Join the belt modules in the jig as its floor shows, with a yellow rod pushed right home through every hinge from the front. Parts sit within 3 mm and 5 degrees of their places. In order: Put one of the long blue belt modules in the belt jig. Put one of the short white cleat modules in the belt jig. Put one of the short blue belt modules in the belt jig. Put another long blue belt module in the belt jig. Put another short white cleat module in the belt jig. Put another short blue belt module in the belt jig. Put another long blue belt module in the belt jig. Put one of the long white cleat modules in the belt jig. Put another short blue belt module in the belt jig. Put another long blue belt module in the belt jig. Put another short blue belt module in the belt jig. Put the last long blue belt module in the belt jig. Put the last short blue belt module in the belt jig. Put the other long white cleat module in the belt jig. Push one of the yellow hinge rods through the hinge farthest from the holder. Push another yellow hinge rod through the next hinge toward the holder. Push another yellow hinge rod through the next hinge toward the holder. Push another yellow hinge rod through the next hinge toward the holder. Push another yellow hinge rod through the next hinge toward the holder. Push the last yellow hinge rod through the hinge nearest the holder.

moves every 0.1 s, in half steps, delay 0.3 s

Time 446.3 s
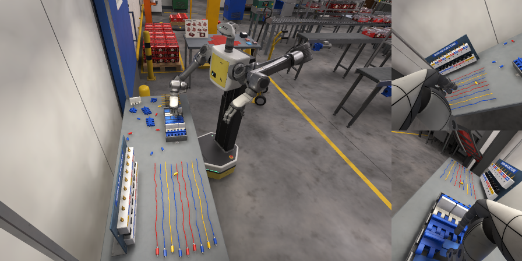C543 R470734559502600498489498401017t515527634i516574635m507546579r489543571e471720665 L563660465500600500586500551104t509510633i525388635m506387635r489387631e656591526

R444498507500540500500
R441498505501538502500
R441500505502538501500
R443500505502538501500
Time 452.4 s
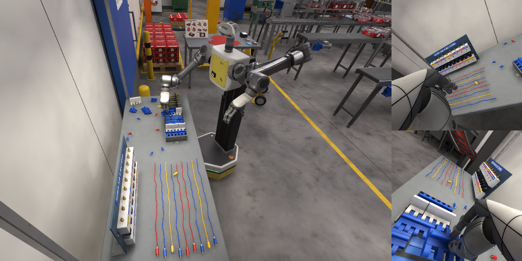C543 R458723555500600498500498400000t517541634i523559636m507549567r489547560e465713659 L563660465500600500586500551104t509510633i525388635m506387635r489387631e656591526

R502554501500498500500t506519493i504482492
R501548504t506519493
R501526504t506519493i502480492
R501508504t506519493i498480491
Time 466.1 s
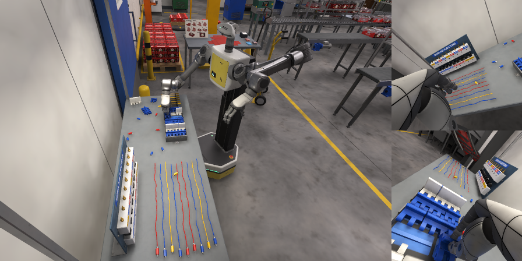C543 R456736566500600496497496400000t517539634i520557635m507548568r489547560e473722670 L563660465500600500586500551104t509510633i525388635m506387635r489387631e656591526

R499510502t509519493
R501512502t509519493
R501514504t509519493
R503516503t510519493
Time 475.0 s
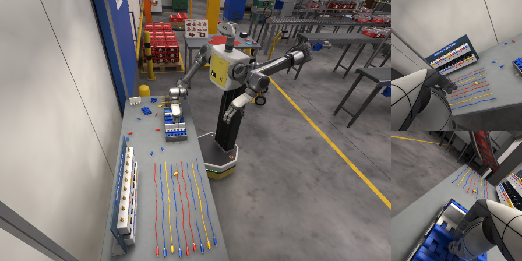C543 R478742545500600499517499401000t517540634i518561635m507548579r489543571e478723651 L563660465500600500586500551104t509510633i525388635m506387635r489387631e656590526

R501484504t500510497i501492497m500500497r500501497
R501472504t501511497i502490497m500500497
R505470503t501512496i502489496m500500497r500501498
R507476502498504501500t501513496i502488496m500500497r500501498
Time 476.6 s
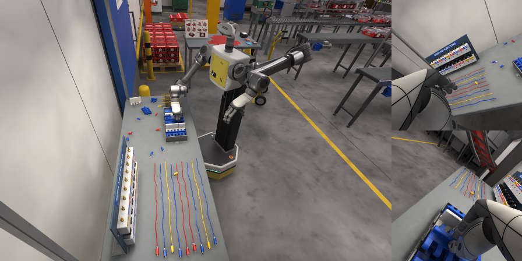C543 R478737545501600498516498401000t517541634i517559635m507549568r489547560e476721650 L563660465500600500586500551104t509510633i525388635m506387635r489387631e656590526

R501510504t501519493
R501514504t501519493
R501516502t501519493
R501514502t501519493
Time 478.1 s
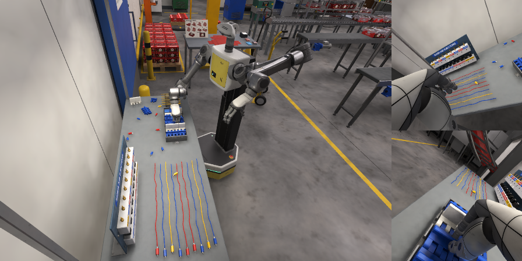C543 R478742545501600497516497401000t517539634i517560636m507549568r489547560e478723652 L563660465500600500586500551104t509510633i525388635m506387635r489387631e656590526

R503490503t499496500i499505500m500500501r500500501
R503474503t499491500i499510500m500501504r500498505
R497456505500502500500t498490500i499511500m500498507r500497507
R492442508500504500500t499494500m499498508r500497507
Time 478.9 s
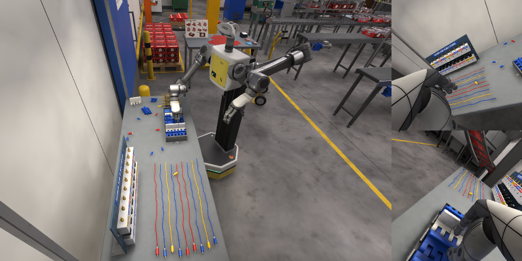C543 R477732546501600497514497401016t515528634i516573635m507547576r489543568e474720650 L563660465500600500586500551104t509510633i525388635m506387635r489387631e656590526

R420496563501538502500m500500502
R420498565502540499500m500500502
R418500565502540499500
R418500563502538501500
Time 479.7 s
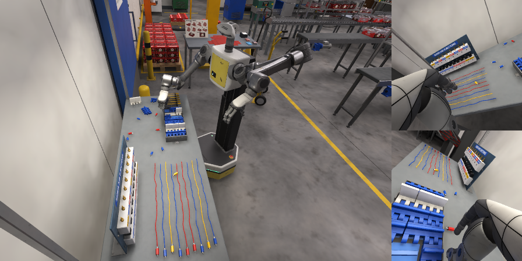C543 R447727568500600499465499406016t515528634i516574635m507547580r489544571e472721667 L563660465500600500586500551104t509510633i525388635m506387635r489387631e656591526

R416498564502540501500
R418498563502538501500
R418500563500538500500
R420504563500538500500
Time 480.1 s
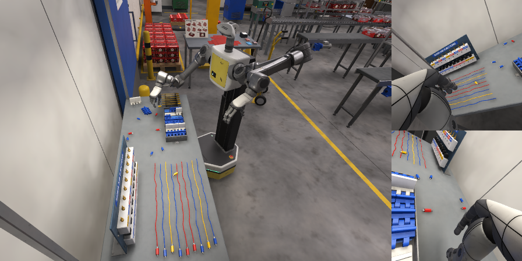C543 R429726582500600499440499420016t515528634i516574635m507547580r489544571e471721674 L563660465500600500586500551104t509510633i525388635m506387635r489387631e656591526

R429514558502534501500
R444530546502526501500
R465550530501518502500
R481566515501510502500
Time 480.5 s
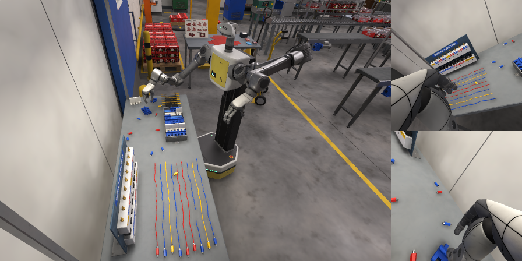C543 R411727595501600500420500440016t515528634i516574635m507547580r489544571e470720677 L563660465500600500586500551104t509510633i525388635m506387635r489387631e656591526

R493568506
R501562502
R502544501
hold
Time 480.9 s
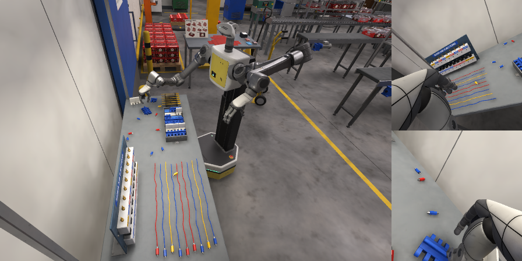C543 R404739600501600500414501449016t515528634i516574635m507547580r489544571e473723679 L563660465500600500586500551104t509510633i525388635m506387635r489387631e656591526

R501502502
hold
hold
R501514504t501503500i500499500
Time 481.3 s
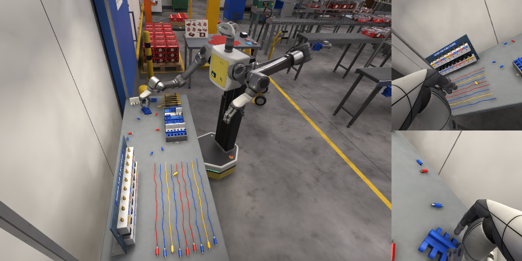C543 R404746600500600501414500449016t515528634i516574635m507547580r489544571e476725680 L563660465500600500586500551104t509510633i525388635m506387635r489387631e656591526

R501528504t501504500i500497500
R501534502t501504500
R502530501498500501500t501503500i500497500
R502518501t501503500i500497500
Ri500497500
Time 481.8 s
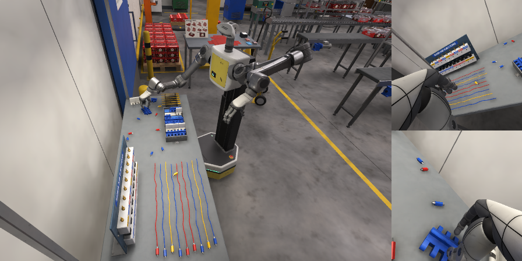C543 R404750600500600501414500449012t515531634i517572635m507547580r489544571e477726680 L563660465500600500586500551104t509510633i525388635m506387635r489387631e656591526

Rt501503500i500497500
Rt500503500i500496500
Rt500503500
Rt500503500i500496500
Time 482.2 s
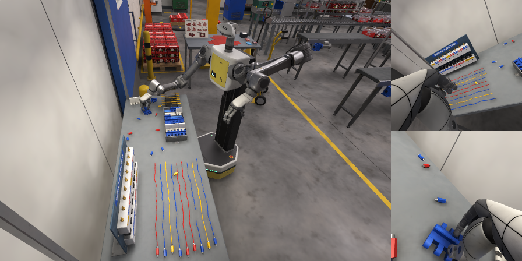C543 R404753600500600500414500449007t516535634i517569635m507547580r489544571e478727680 L563660465500600500586500551104t509510633i525388635m506387635r489387631e656591526

Rt500503500i500496500
Rt500503500i500495500
Rt500503500i500499500
Rt500502499i501497499
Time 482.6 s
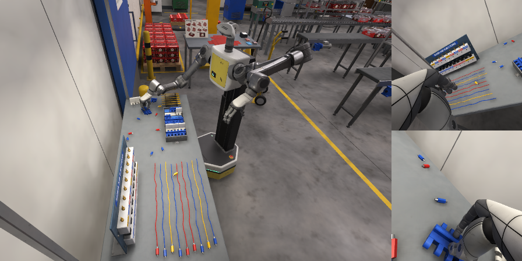C543 R404753600500600500414500449001t517539634i517565636m507547580r489544571e478727680 L563660465500600500586500551104t509510633i525388635m506387635r489387631e656591526

Rt500506498i501493498m500500498r500500498
Rt500506498i501493498m500500497r500500497
R501494502t500507498i501493498m500500496r500500497
R501470502t500508498i501492498m500500497r500500497
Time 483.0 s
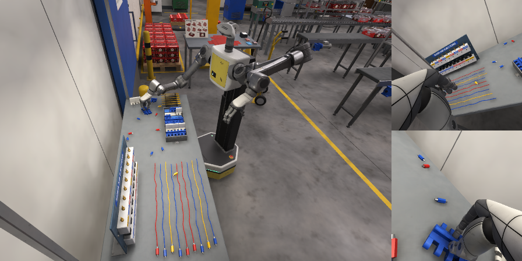C543 R404753600500600500414500449000t517540634i517562635m507547580r489544571e478727680 L563660465500600500586500551104t509510633i525388635m506387635r489387631e656591526

R502440501t500509497i501491497m500500497r500500497
R508412500500498500500t501511496i502490496m500500497r500501497
R515396496499494498500t501512496i502489496m500500497
R527396491500486500500t501513496i502488496m500500497r500501498
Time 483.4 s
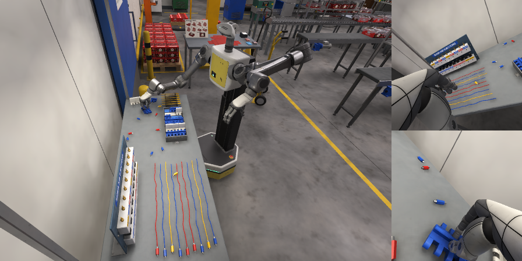C543 R404747600500600500414499449000t517541634i517561635m507547575r489544567e477725680 L563660465500600500586500551104t509510633i525388635m506387635r489387631e656591526

R540410485500480500500t501514495i502486495r500501498
R555436481500474500500t501515495i502485494m500501498r500501498
R566464476499468498500t501516494i503484493m500501498r500501498
R575484470499464498500t501517494i503483493m500501498
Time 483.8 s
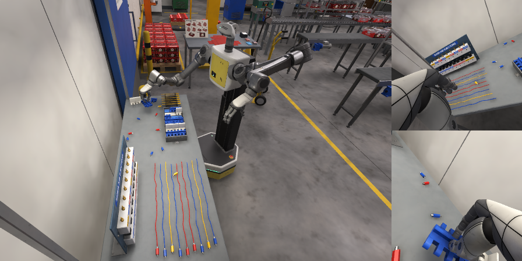C543 R410727598499600500419499442000t517542634i517560635m507547572r489545564e470720678 L563660465500600500586500551104t509510633i525388635m506387635r489387631e656591526

R579494469499462498500t501519493i503482493m500500498r500501499
R580498468499460498500t501519493m500500498r500500499
R580498468498460499500t501518493
R582500468498460499500t501518493r500500499
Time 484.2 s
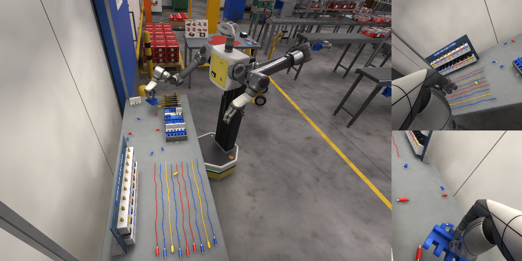C543 R425722591499600500436499423000t517542634i517560635m507549570r489546562e471720678 L563660465500600500586500551104t509510633i525388635m506387635r489387631e656591526

R582500468499462498500t501518493
R582500468499462498500t501518493
R580498468499460498500t501518493
R582498468498460499500t501518493
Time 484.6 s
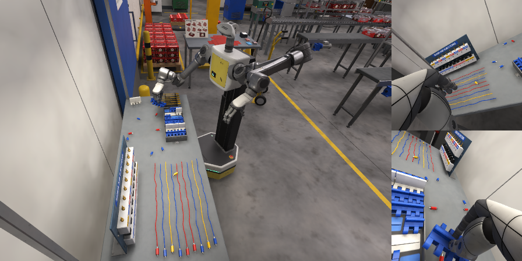C543 R442722584499600499460499408000t517542634i517560635m507549568r489546561e472722677 L563660465500600500586500551104t509510633i525388635m506387635r489387631e656591526

R582498466498460499500t501518493
R582498466498460499500t501518493
R579500469499462498500t501518493
R569508473499466498500t501518493
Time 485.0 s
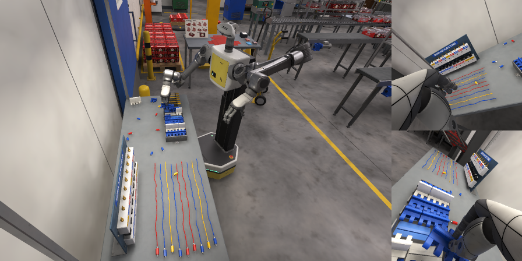C543 R459722577500600498488498401000t517542634i517560635m507549568r489546560e472722673 L563660465500600500586500551104t509510633i525388635m506387635r489387631e656591526

R556516479498474499500t501518493
R534534489498484501500t501518493
R514548498t501518493
R505552503499498498500t501518493
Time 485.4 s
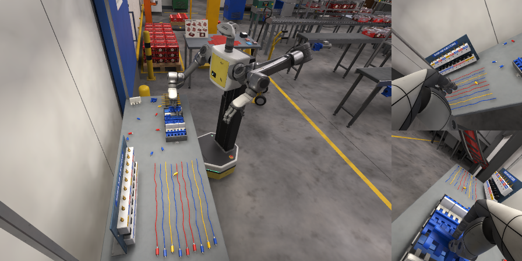C543 R473724570500600498512498401000t517542634i517560635m507549568r489546560e473722669 L563660465500600500586500551104t509510633i525388635m506387635r489387631e656590526

R501548504t501518493
R501528502t501518493
Rt501518493
Rt501518493
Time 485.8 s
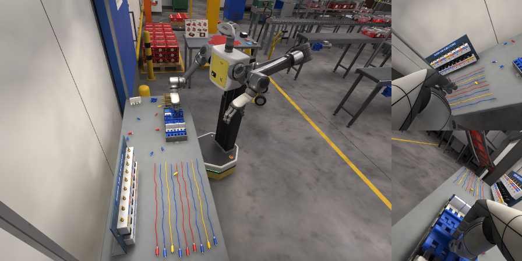C543 R475735569501600498515498401000t517542634i517560635m507549568r489546560e477726672 L563660465500600500586500551104t509510633i525388635m506387635r489387631e656590526

Rt501518493
R499498504t501518493
R495500505498498501500t501518493
R493502506496498501500t501518493
R495504505t501518493
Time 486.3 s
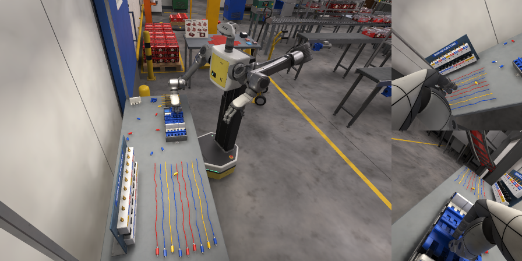C543 R475736569501600498515498401000t517542634i517560635m507549568r489546560e477726672 L563660465500600500586500551104t509510633i525388635m506387635r489387631e656591526

R499504504t501518493
R501506502t501518493
R501508502t501518493
R501512502t501518493
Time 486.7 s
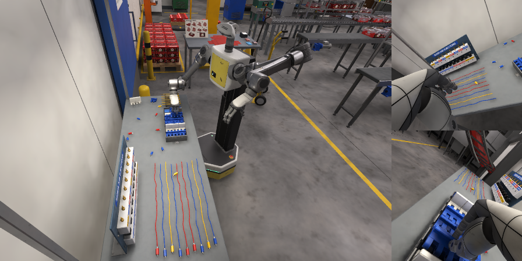C543 R474737570501600496516496401000t517542634i517560635m507549568r489546560e478726674 L563660465500600500586500550104t509510633i525388635m506387635r489387631e656590526

R501516504t501518493
R501516504t501518493
R499514502t501518493
R497512503t501518493
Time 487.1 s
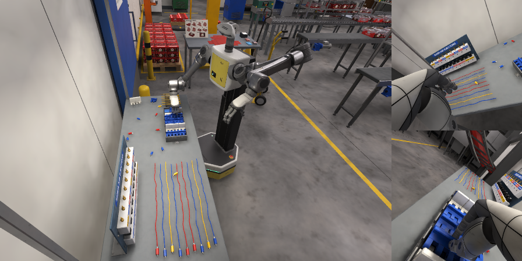C543 R474740570501600496516496401000t517542634i517560635m507549568r489546560e479727674 L563660465500600500586500551104t509510633i525388635m506387635r489387631e656590526

Rt501517493
Rt501517494i504481492
Rt501517494
Rr500498501
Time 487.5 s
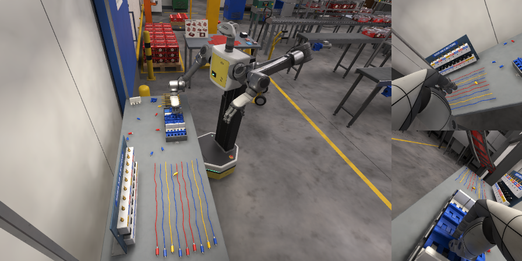C543 R474740570500600496516496401000t517542633i517560635m507549568r489546560e479727675 L563660466500600500586500550104t509510633i525388635m506387635r489387631e656590526

Rt502510497
Rr500498501
Rt503510497r500498501
Rt503510496r500498501
R499512502499498498500t504510496r500498501
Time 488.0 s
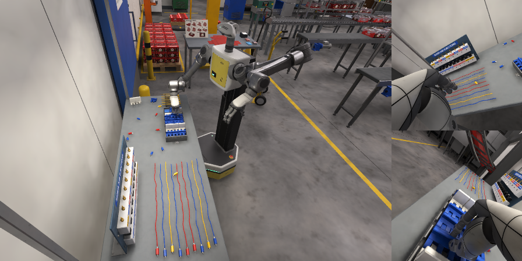C543 R474740570500600496516496401000t517542634i522560636m507549568r489544562e479727675 L563660465500600500586500551104t509510633i525388635m506387635r489387631e656591526

hold
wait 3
R499498504
R499488504500500500500e498500494
R501486504r500499500e500500492
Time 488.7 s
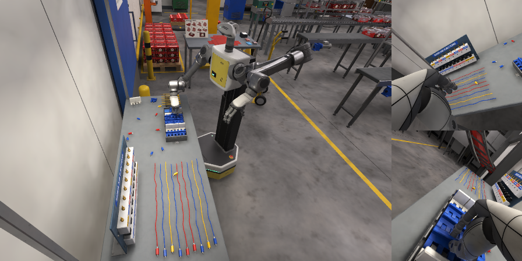C543 R474740570501600496516496401000t517542633i522560635m507549568r489542563e479727675 L563660465500600500586500551104t509510633i525388635m506387635r489387631e656591526

hold
Rt503513496
Ri499484493
Rt502512496
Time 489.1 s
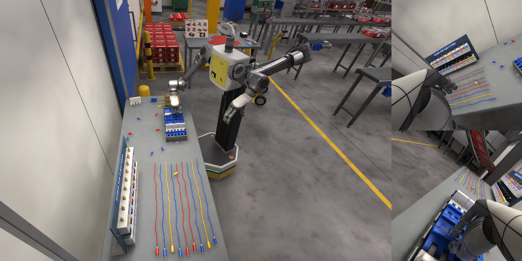C543 R474739570501600496516496401000t517540634i522559635m507549568r489541563e479727674 L562661465500600500586500551104t509510633i525388635m506387635r489387631e656591526

Rt502511496
R498494501508504498500
R495488497516512491500
R495490495516512491500
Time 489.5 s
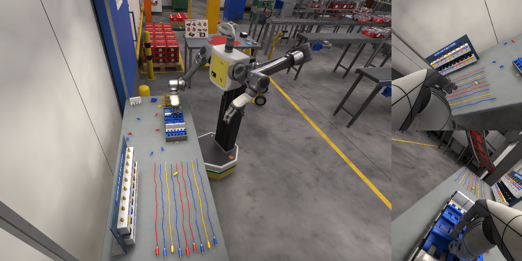C543 R474739570501600496516496401000t517540634i523558635m507549568r489541563e479727674 L563660465500600500586500551104t509510633i525388635m506387635r489387631e656591526

R498496499
R501504502
R501506504500500500500
R501510504
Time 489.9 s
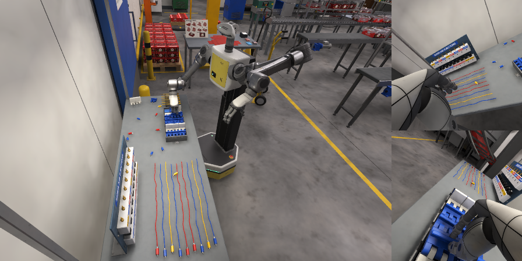C543 R473737569505600505509504401000t517539634i523557635m507549568r489541563e476725669 L563660465500600500586500551104t509510633i525388635m506387635r489387631e656591526

R501514504
R501518504
R501516502
R501510502
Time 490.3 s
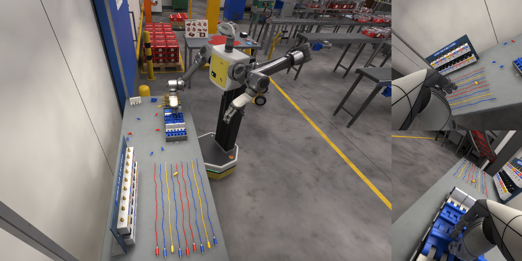C543 R474739569505600505509505401000t517538634i523557634m507549568r489541563e477726669 L563660465500600500586500551104t509510633i525388635m506387635r489387631e656591526

hold
hold
hold
R501490504
